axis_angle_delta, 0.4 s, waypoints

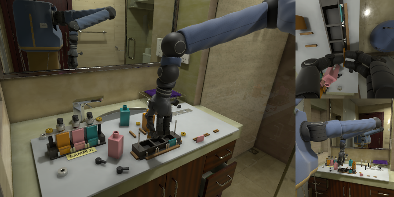R 656 -253 926, 11 9 -99, -95 30 -7, 0, tips 0 -13 158, 15 9 160, -15 9 159. Base. Camera 192 242 1348, 67 -65 -37, -68 -73 6

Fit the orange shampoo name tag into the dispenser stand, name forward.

position: 0.0 -0.1 -4.2; rotation: 0.00 -0.17 0.99 9.1; thumb: 0.0 0.7 -0.4; index: 0.0 -0.5 -0.3; middle: 0.0 -0.5 -0.3
base: 0.0 0.0 0.0
